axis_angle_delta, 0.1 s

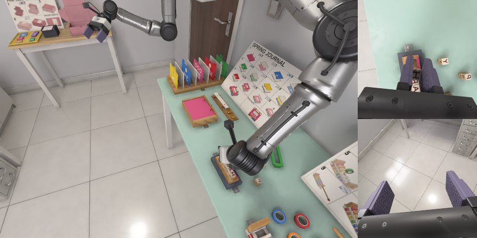R 446 -296 1081, 76 42 -50, 48 -88 -1, 94. L 168 511 881, -27 -54 -80, -89 45 0, 17. Base. Camera 487 732 1431, -32 -61 -73, -88 47 -1

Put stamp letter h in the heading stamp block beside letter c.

right position: 0.0 0.0 0.0
left position: 0.2 -1.0 -0.4; rotation: 0.00 0.00 1.00 9.5; gripper: 0.0
base: 0.0 0.0 0.0
